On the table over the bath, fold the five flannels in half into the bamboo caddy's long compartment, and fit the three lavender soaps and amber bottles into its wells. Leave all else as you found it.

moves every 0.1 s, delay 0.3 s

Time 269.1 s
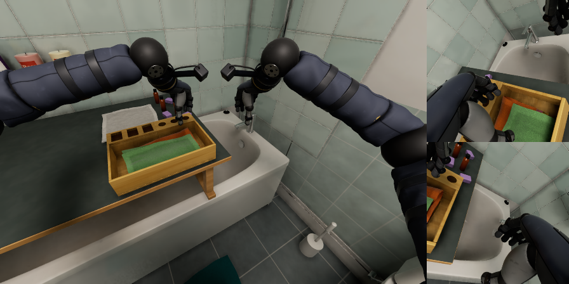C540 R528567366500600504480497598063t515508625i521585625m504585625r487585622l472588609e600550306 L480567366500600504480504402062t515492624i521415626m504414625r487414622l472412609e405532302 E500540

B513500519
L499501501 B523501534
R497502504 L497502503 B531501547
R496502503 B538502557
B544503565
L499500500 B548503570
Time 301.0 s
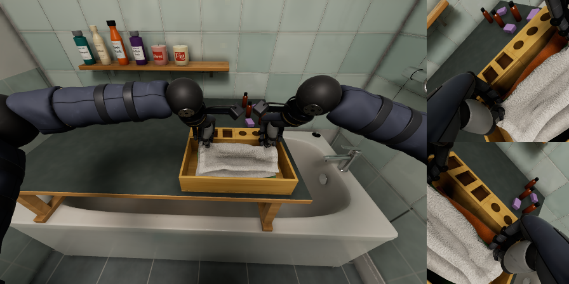C540 R545582345500600494483506598000t512549621i523559627m504551624r487549622l473551609e620551290 L499583347500600495477495403000t516454620i520438625m504439624r487444622l473442609e414536308 E500540

R500508507 L500507505
R500508507 L500507505
R500508507 L500507506
R500508507 L500507505
R500508507 L500507504
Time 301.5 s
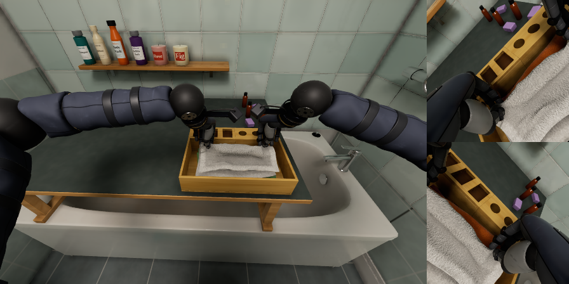C540 R545586350500600494483506598000t512549621i523559627m504551624r487549622l473551609e619553291 L500587350500600495477495403000t516454620i520438625m504439624r487444622l473442609e415539309 E500540

R500508506 L500506504
R500507505 L500505503
R500505504 L500504502
R500503502 L500503502
hold
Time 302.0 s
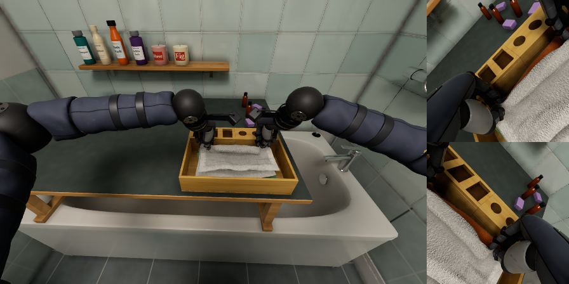C540 R545591353500600494483506598000t512549621i523559627m504551624r487549622l473551609e618556292 L500591353500600495477495403000t516454620i520438625m504439624r487444622l473442609e416541309 E500540

hold
R500500500
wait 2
R500500498 L500500498
R500500497 L500500497
R500500497 L499500496
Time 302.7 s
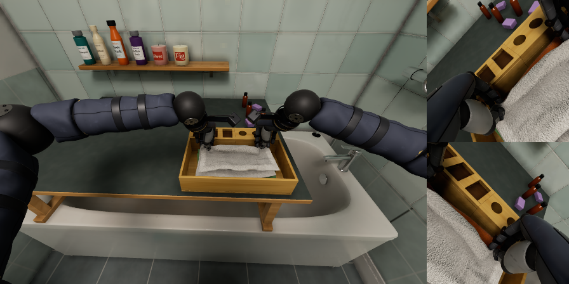C540 R545592354500600494483506598000t512549621i523559627m504551624r487549622l473551609e618556292 L500592354500600495477495403000t516454620i520438625m504439624r487444622l473442609e416542309 E500540

R500501496 L499500496
R500501496 L500501497
R500500496 L500501497
R500500497 L500501496
R500501497 L500500496
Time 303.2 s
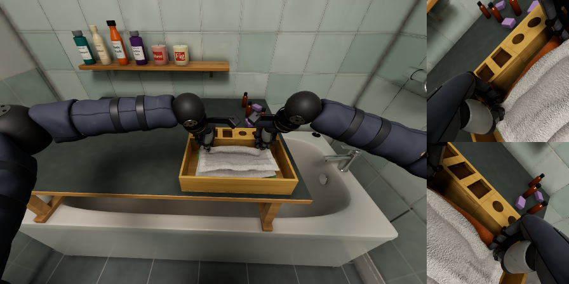C540 R545592353500600495483505598000t512549621i523559627m504551624r487549622l473551609e619556292 L499593352500600495477495403000t516454620i520438625m504439624r487444622l473442609e415542309 E500540

hold
R500500499
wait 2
R500500501 L500500501
R500500503 L500500503
R500500504 L500500504
R500499503 L500500503
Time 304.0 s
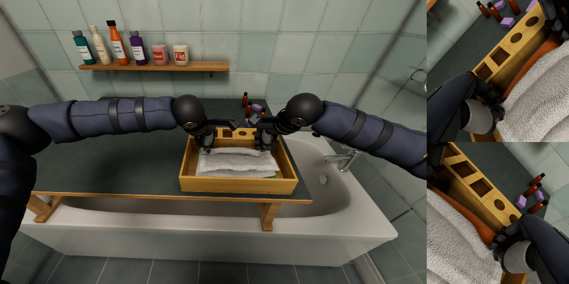C540 R545593351500600494483506598000t512549621i523559627m504551624r487549622l473551609e619556291 L499593351500600495477495403000t516454620i520438625m504439624r487444622l473442609e415542309 E500540

R500499503 L500499503
R500499503 L500499503
R500500503 L500500503
R500500503 L500500503
hold
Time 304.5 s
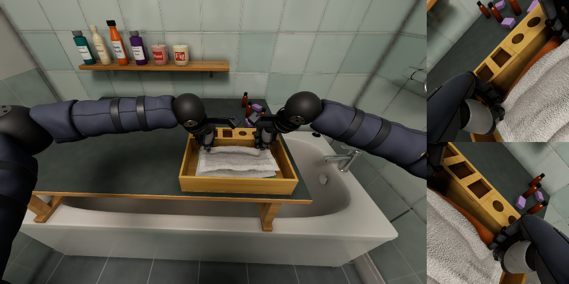C540 R545592353500600494483506598000t512549621i523559627m504551624r487549622l473551609e619556292 L500593353500600495477495403000t516454620i520438625m504439624r487444622l473442609e415542309 E500540

hold
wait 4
R500499500t506519490i497480491m501496498l500501500 L500499500t502484492i501517494
Rt504507497i498487495m501500500r500504500l500504500 Lt502486494i501516495m500506498
R500499501t503493502i499495498m500504501r500507500l498508500 Lt502488494i500515495
Rt503488504i499498499m500505502r500508500l500507500 Lt501488495i499514495r500501500l500501500
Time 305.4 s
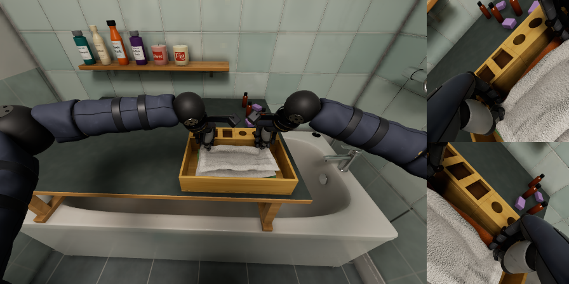C540 R545592354500600494483506598000t512549621i523559627m504551624r487549622l473551609e618556292 L500593354500600495477495403000t516454620i520438625m504439624r487444622l473442609e416542309 E500540

Rt503486504i498498498m500504501 Lt500489496i499513496
Rt503488503i498497498 Lt500490496m501505498
Ri499502500m500503500r500503500l500503500 Lt500492497i499512496
Rt500498500i500503500 L500499501t499500500i499508498m500503499r500498500l500498500
R500499500 Lt499508502i500503499m500502500r500496500l500496500
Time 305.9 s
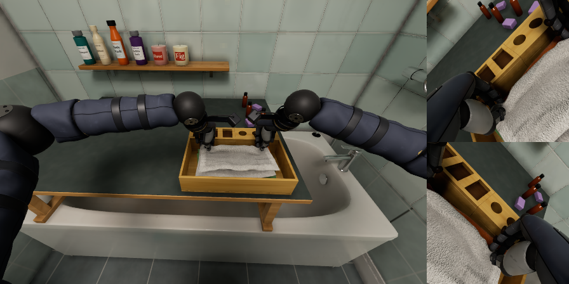C540 R545592355500600494483506598005t515537624i521557625m504556625r487558621l472559609e618556292 L500592354500600495477495403001t517454621i521438626m504439625r487444622l473443609e416542309 E500540

Rt500501499 Lt498511503i500502499m500501500r500496500l500495500
Rt500498500i500503501m500503500r500502500l500503500 Lt499513502i500498499m500498500r500495500l500494500
Lt499510502i500497500r500496500l500496500
R500499500 L500499500t500504500
hold
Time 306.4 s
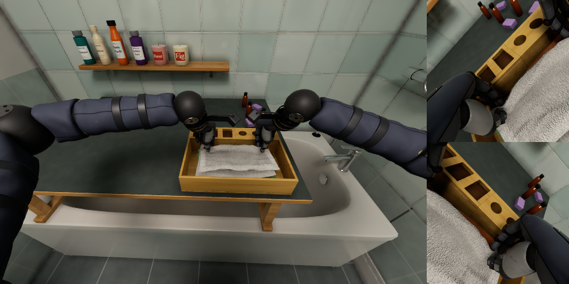C540 R545592355500600494483506598011t515534624i521560625m504559625r487560621l472562609e618556292 L500592354500600495477495403008t515464624i521440625m504440625r487441622l473438609e416542309 E500540

Rt500498500i500502500m500503500r500503500l500502500 Lt500501500i500497500m500497500r500497500l500497500
hold
Rm500502500 Ll500498500
R500499500t500499500
Rt500498500i500502500m500502500r501502500l500502500 L500499500t500502500i500498500m500498500r500498500l500498500
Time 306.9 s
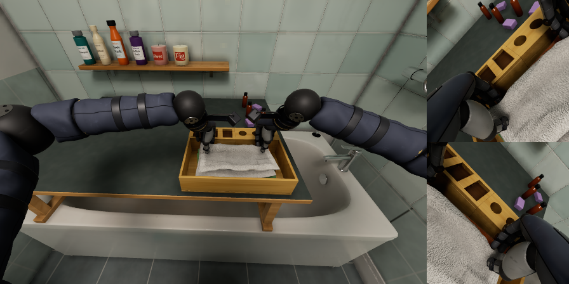C540 R545592355500600494483506598018t515531625i521563626m504563625r487563621l472566609e618556292 L500592354500600495477495403019t515470624i521436625m504436625r487436622l473433609e416542309 E500540

hold
Rt500498500r500501500
hold
Rt500499500i500501500m500501500r500501500l500501500 Lt500501500i500499500m500499500r500499500l500499500
Rt500499500
R500499500l500501500
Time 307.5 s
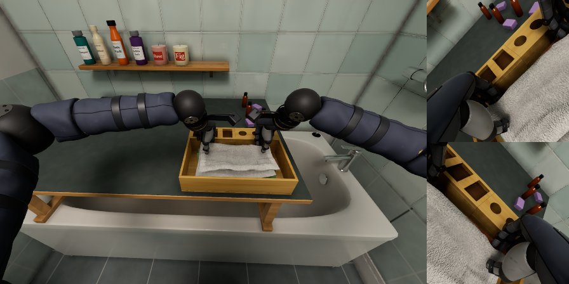C540 R545591355500600494483506598024t515527625i521566626m504567625r488567622l472569609e618556292 L500592354500600495477495403026t514473624i521432625m504432625r487432622l472430609e416542309 E500540

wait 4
R500498501 L500497501
R500495502 L500494503
R500492502 L500492504e501493499
R500490503e500493501 L500490505
R500487504 L500487505
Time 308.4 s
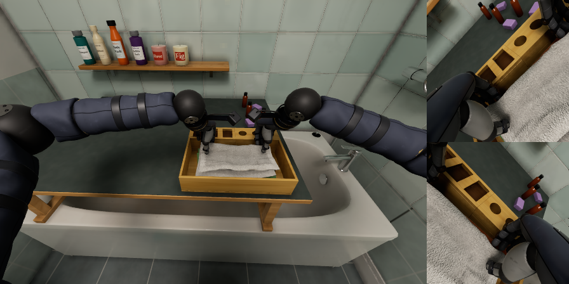C540 R545591355500600494483506598025t515527625i521567626m504567625r488567622l472569609e618556293 L500591354500600495477495403026t514474624i521432625m504432625r487432622l472430609e416542309 E500540

R500485504t500499500i500501500r500501500l500501500 L500485505
R500485504 L500485505
R500484504t500498500i500501500m500501500r500501500l500502500 L500484504
R500484503r500501500l500501500 L500484503
R500484503i500502500m500502500r500501500l500501500 L500484503
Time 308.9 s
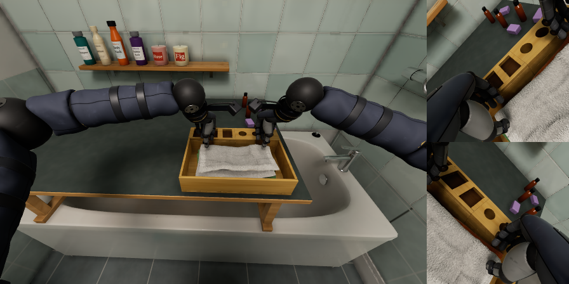C540 R545584357500600494483505598026t515527625i521567626m504567625r488568622l472570609e617552294 L500585357500600495477495403026t514474624i521432625m504432625r487432622l472430609e417538309 E500540

R500484504r500501500l500501500 L500484503
R500485504t500499500r500501500 L500484503
R500486503m500501500r500501500l500501500 L501486502
R500487502r500501500l500501500 L500488501
R500490502 L500491501
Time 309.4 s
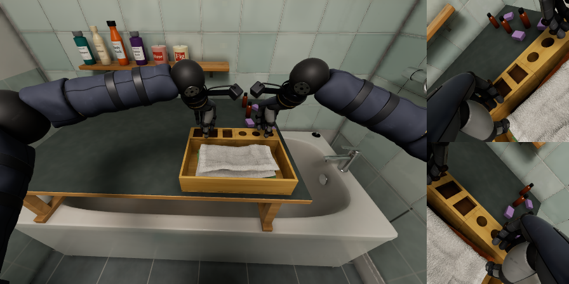C540 R545576359500600494483506598029t515525625i521569626m504569625r488569622l472571609e615549295 L500577359500600495477495403026t514474624i521432625m504432625r487432622l472430609e418535309 E500540

R501494501 L500493500
R500497501
R500499500
hold
hold
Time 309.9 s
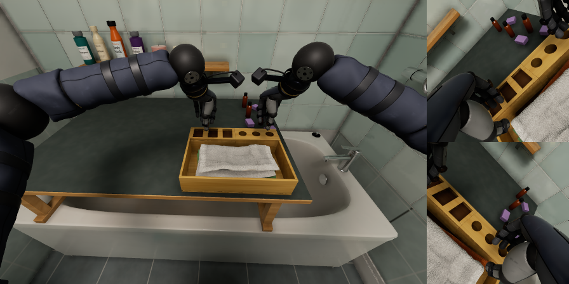C540 R545571360500600494483506598030t514524625i521569626m504570625r488570622l472572609e613547296 L500571359500600495477495403026t514474624i521432625m504432625r487432622l472430609e419532309 E500540

Ri500501500
Rt500495501i500506501m500502501r500499500
Rt500485502i501517502m501511502r500487493l501495499
Rt500473500i502528500m501524501r501474476l505477488
Rt501471497i503527497m502530499r502472456l507467469
Rt501479497i502517497m502524498r500484459l504477459
Ri501508498r501497473l501493467
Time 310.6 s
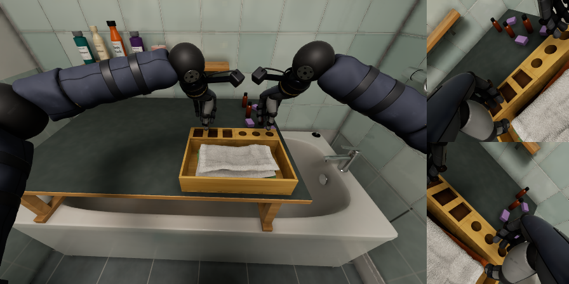C540 R545570360500600494483506598051t514514626i521582628m504577627r488561617l473568608e613547296 L500571360500600495477495403026t514474624i521432625m504432625r487432622l472430609e419533309 E500540

Rt500496499l500500482
hold
R500499501r501500498l501499497
R502500504 L497499498
R503500508t500502501i500498501m500498500r500501499 L492499496
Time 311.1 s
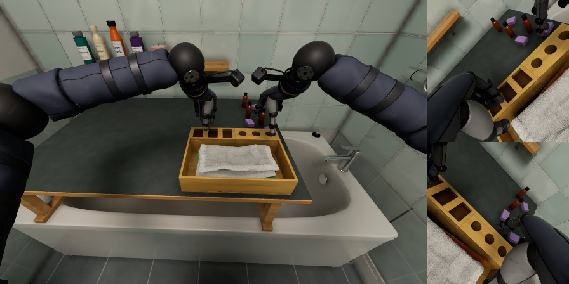C540 R545570360500600494483506598096t515488623i524606624m506606625r490540568l478539562e613547296 L500571360500600495477495403026t514474624i521432625m504432625r487432622l472430609e419533309 E500540

R505501514501499500500 L487498494
R506501518t500503501i500497501m500497500e498498501 L483497493
R508501523501499500500t500507502i500499500r500500499 L480497490501500500500e480497489
R510500526501499500500t500504501i500497500m500497500r500500499 L478498489
R510501526502499501500t500504501i500498500 L477497488501500500500
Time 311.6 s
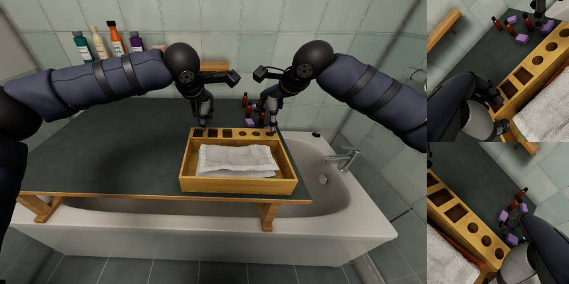C540 R547571365500600495482505598096t515490624i524604625m506604625r490540566l479539560e612547297 L496570358500600495477495403026t514474624i521432625m504432625r487432622l472430609e414533306 E500540

R510502526t500510502i500495502m500494501r500500498l500501498 L477497488
R510502526501499500500t499500500i500498500m500499500r500500501l500501500 L477497489
R510501527t500506501i500495501m500496500r500500499l500500499 L477497489501500500500
R510501527502499500500t500496498i500502499r500500501l500500501 L476497489
R510501526t500498499i500500498m500496500 L476497488
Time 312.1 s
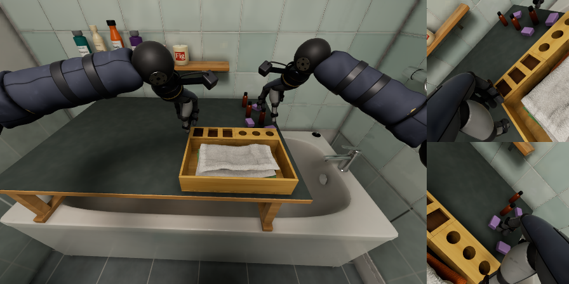C540 R552571379500600497481503598085t515499626i524599626m506599626r490540565l479539558e608547300 L484568352500600497477497403026t514474624i521432625m504432625r487432622l472430609e402533299 E500540

R510501526502499500500t500498499i500501498m500497500 L477497488
R510501526t500502499i500497498m500497500 L478497489501500500500
R509501524i500499499 L479498490e484500483
R507500520501499500500t500503500i500498500m500498500 L482498491
R506500515t500506501i500497501m500496500r500500499l500500499 L487498493
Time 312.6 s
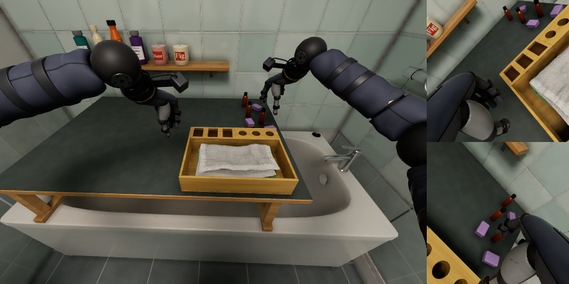C540 R558572394499600499478501598082t515498625i523594626m506594626r490540566l478539559e601547305 L471566345500600499477499403026t514474624i521432625m504432625r487432622l472430609e390535291 E500540

R505500510t500511501i500494501m500493500r500500497l501500497 L491499496501500501500
R503500505t500501500i501500500m500500499r500500501l501500500 L496500498
R500500502501500500500t500503500i500499500m500499500r500500499l501500500 L499500499500500500500
R500500500t500495499i500503499m500504500r500500502l500500502
Rm500502500
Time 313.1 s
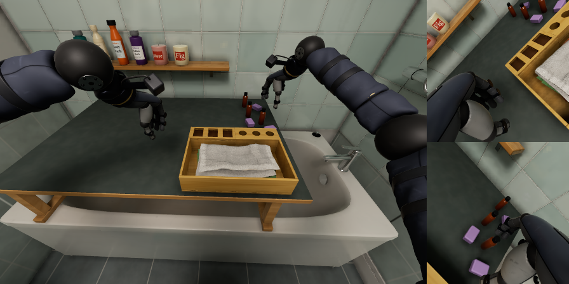C540 R561572403499600499478501597066t515507625i523589626m506588626r490540564l479539558e595546308 L463566342500600500477500403026t514474624i521432625m504432625r487432622l472430609e385535285 E500540

hold
R502500499 B501500501
R502500498 L499500500 B501500503
R502500497500501500500 L497500499500499500500 B502500505
R503500495 L496500499 B503500507
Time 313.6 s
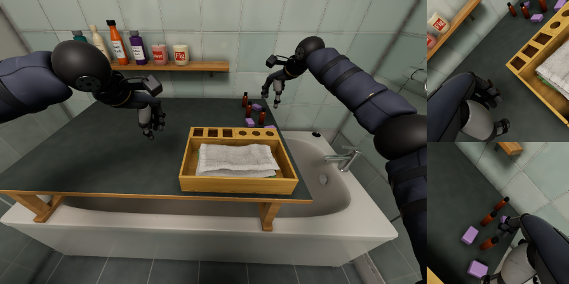C540 R561572403499600500477500597074t515502624i524592625m506591625r490540566l479539560e595547308 L463566342500600500477500403026t514474624i521432625m504432625r487432622l472430609e385535285 E500540

R506499494 L496499499500499500500 B505500509
R508500493500501500500 L496500499 B505500511
R510501491500502500500 L497500499500499500500 B506500512
R513500488500502500500e517500490 L497500498 B507500513
R515499487500502500500e518498489 L497499498 B508500515
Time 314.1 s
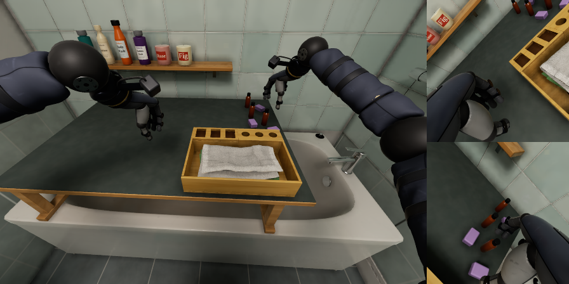C540 R564572401499600500479500598075t515502624i524592625m506592625r490540566l479539560e599547307 L461565341500600500479500402026t514474624i521432625m504432625r487432622l472430609e384535284 E500540

R517500486500503500500 L497500499500499500500 B508500517
R518500485500503500500 L497500499 B509500518
R519500483500503500500 L497500499 B509500519
R521500481499503500500 L498500499 B510500520
R523500480499504500500 L498500499500499500500 B511500522
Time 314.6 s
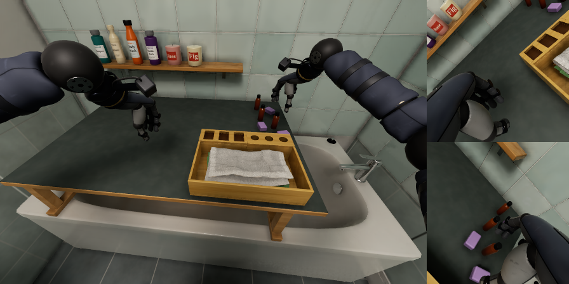C540 R572572394500600501483499599075t515502624i524592625m506592625r490540566l479539560e609548301 L460566341500600500480500402026t514474624i521432625m504432625r487432622l472430609e382536282 E500540

R523499479500504500500 L497500499 B511500522
R524500478500504500500 B511500523
R525500476500504500500 L499500499 B511500523
R525500475499504500500 L499500499 B512500524
R526500475499504500500 B512500524
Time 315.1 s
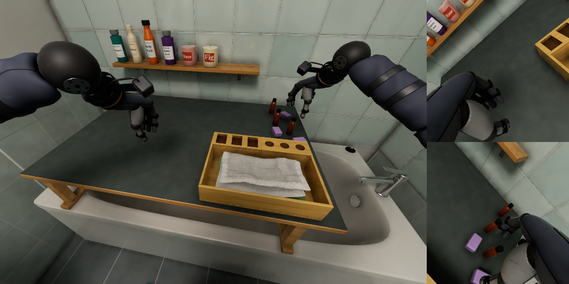C540 R584572383500600501490499600075t515502624i524592625m506592625r490540566l479539560e621550290 L458566340500600500481500402026t514474624i521432625m504432625r487432622l472430609e382536281 E500540

R525500475500505500500 L499500500 B512500524
R525500473500505500500 B512500524
R525499472499504500500 B512500524
R524499473499504500500 B511500524
R524500473500505500500 B511500523
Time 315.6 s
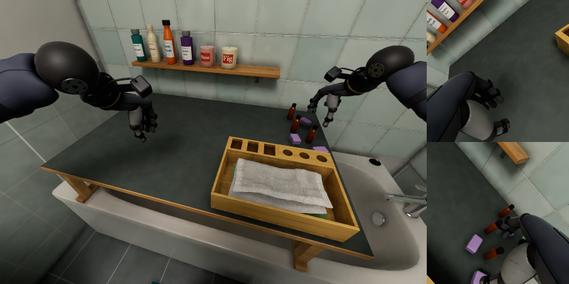C540 R598572369500600501499499600075t515502624i524592625m506592625r490540566l479539560e631551276 L458566340500600500481500402026t514474624i521432625m504432625r487432622l472430609e381536281 E500540

R523500472500505500500 L501500500 B511500522
R522500473500504500500 B511500521
R521500474499504500500 L502500501 B510500520
R519500475499504500500 L502500501 B509500519
R518500476500504500500 B509500518
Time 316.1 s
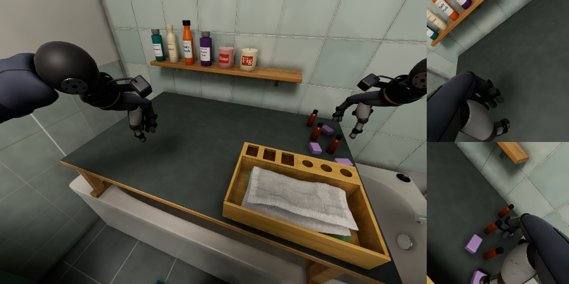C540 R611572354500600501508499600075t515502624i524592625m506592625r490540566l479539560e639552260 L458566340500600500481500402026t514474624i521432625m504432625r487432622l472430609e382536281 E500540

R517499477500504501500 L502499500500501500500 B508500516
R516500478500504501500 L503500501 B508500515
R514500480500503500500 L503500501 B507500513
R512500482500503500500 L503500501 B506500512
R511500484 L503500501500501500500 B505500510
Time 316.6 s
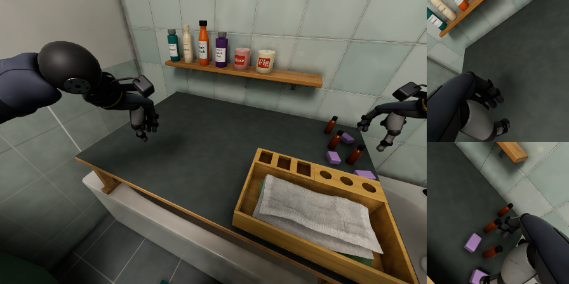C540 R621572341499600501515499599075t515502624i524592625m506592625r490540566l479539560e642552244 L459566340500600500480500402026t514474624i521432625m504432625r487432622l472430609e383536282 E500540

R510499486499502500500 L503499500 B504500508
R509499488499502500500 L503499501500501500500 B503500506
R507500491500502500500 L504500502 B502500504
R505500493 L504500501500501500500
R504500495500501500500 L504500501 B500500501
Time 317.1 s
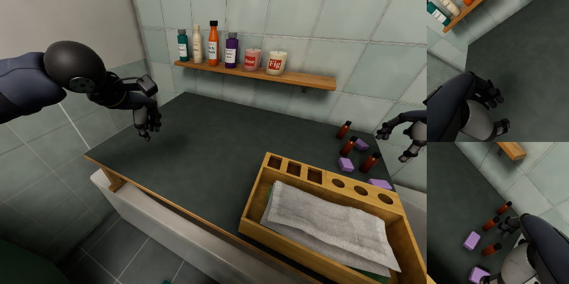C540 R628572332500600500520500598075t515502624i524592625m506592625r490540566l479539560e642552234 L461566341500600500479500402026t514474624i521432625m504432625r487432622l472430609e384536284 E500540

R503500496 L503500501
R502500497500501500500 L502500501500501500500
L501500500
L501500500
R500500499
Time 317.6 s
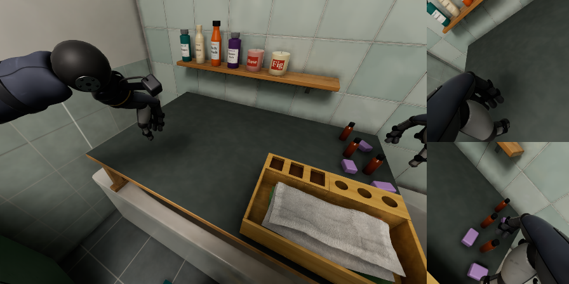C540 R630572328500600500522500597075t515502624i524592625m506592625r490540566l479539560e642552231 L463566342500600500478500402026t514474624i521432625m504432625r487432622l472430609e385536285 E500540

hold
hold
hold
E495500
E474500
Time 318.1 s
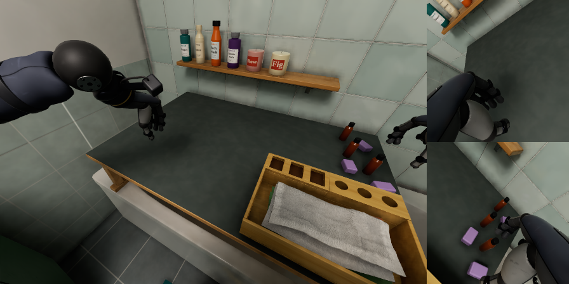C540 R630572328500600500523500597075t515502624i524592625m506592625r490540566l479539560e642552230 L463566342500600500477500403026t514474624i521432625m504432625r487432622l472430609e385536285 E500540

E442500
E409500
E389500
E387500
E404500
E436500
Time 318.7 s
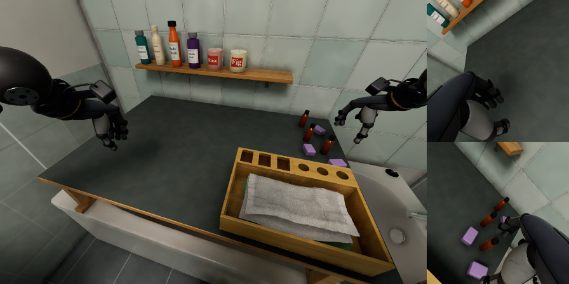C540 R592572364499600500490500600075t515502624i524592625m506592625r490540566l479539560e634552275 L429566323500600500510500400026t514474624i521432625m504432625r487432622l472430609e373536244 E481540

hold
hold
hold
hold
hold
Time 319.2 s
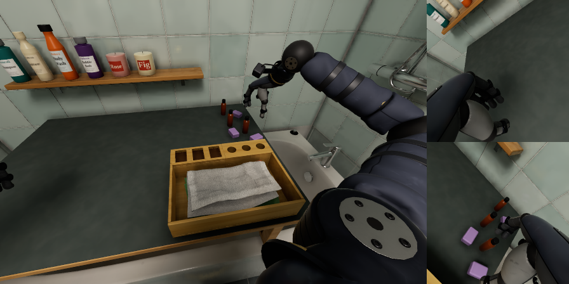C540 R540572385499600500457500590075t515502624i524592625m506592625r490540566l479539560e611552317 L401566292500600500543500410026t514474624i521432625m504432625r487432622l472430609e376536199 E461540

hold
R500500504t500501500i500499500m500499500
R500501508t500503500i500497500m500497500
R500504512t500506500r500500499
R500505516t500504500i500497500m500497500r500500499
R500507518t500505500i500497500m500497500
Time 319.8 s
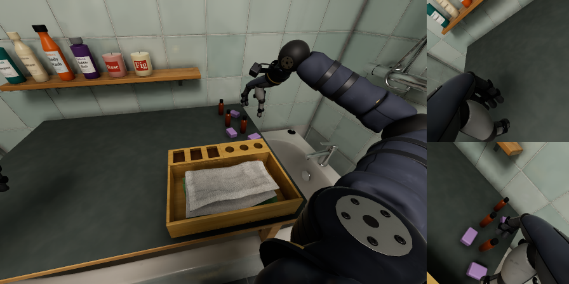C540 R540572387499600500457500590072t515503624i524591625m506590625r490540566l479539560e610552318 L401566291500600500543500410026t514474624i521432625m504432625r487432622l472430609e376536198 E461540

R500509519t500511500i500493500m500494500r500500498l500500498
R500511519t500502500i500499500m500499500r500500501l500499500
R499512517t500509500i500495500m500495500r500500499l500500499
R499513515t500499500r500500501l500500501
R499514513500500499500t500504500i500497500m500497500
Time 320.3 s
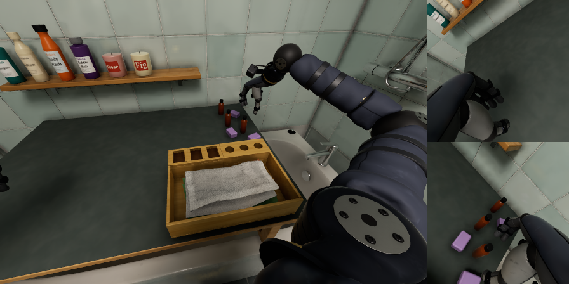C540 R540577397499600500456500590056t515513624i524584625m506585625r490540565l479539559e606552323 L401566291500600500543500410026t514474624i521432625m504432625r487432622l472430609e376536198 E461540

R498514511t500511499i500494500m500494499r500501498l501500498
R498513508t500501500i500499500m500499500r500500501l501500500
R499511505t500496500i500499500m500499500r500500501
R500507503
R500504502
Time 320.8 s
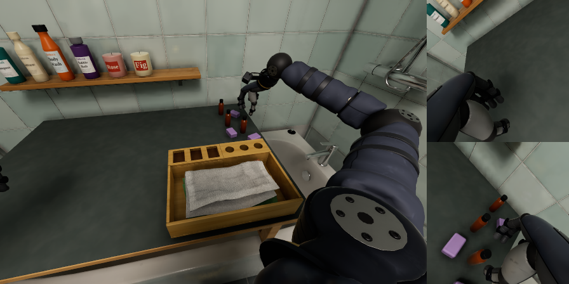C540 R539584404500600499456501590042t515521624i524578625m506578625r490540565l479539558e604553325 L401566291500600500543500410026t514474624i521432625m504432625r487432622l472430609e376536198 E461540

hold
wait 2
R500501499i500499500m500499500
R500504499t500501500i501500500m500501500
R500507500t500505500i500498500m500498500r500500499
R500510500t500502500r499500500
